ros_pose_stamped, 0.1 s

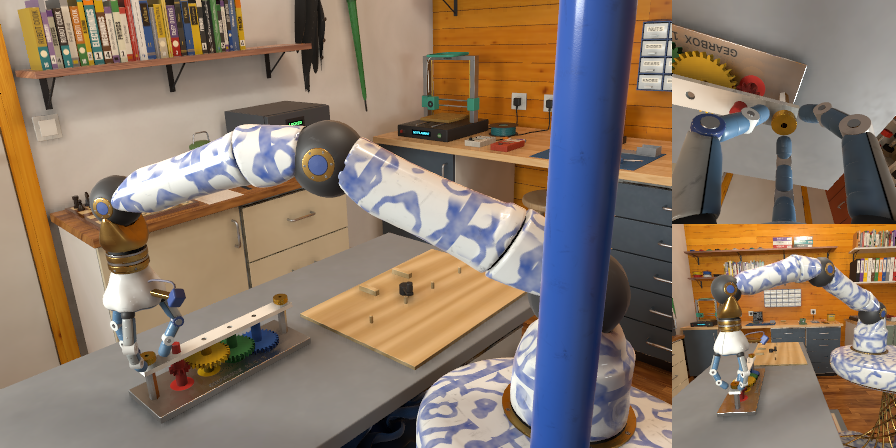R 473 450 96, 0 1 -100, -4 100 1, 36, tips 0 -26 146, 22 13 146, -23 13 147. Base. Camera -392 524 573, 85 -41 -33, -46 -89 -7
pose: {position: {x: 0.4726, y: 0.4500, z: 0.0956}, orientation: {x: 0.022, y: -1.000, z: -0.005, w: 0.002}}
gripper: {position: 0.0361}
thumb: {thumb_x: 0.0000, thumb_y: -0.0261, thumb_z: 0.1462}
index: {index_x: 0.0225, index_y: 0.0128, index_z: 0.1464}
middle: {middle_x: -0.0228, middle_y: 0.0131, middle_z: 0.1467}
base: {forward: 0.0000, left: 0.0000, turn_left: 0.000}

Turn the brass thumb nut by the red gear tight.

pose: {position: {x: 0.4732, y: 0.4500, z: 0.0948}, orientation: {x: 0.264, y: -0.965, z: -0.004, w: 0.002}}
gripper: {position: 0.0359}
thumb: {thumb_x: 0.0000, thumb_y: -0.0254, thumb_z: 0.1462}
index: {index_x: 0.0221, index_y: 0.0123, index_z: 0.1463}
middle: {middle_x: -0.0227, middle_y: 0.0131, middle_z: 0.1468}
base: {forward: 0.0001, left: -0.0001, turn_left: 0.000}
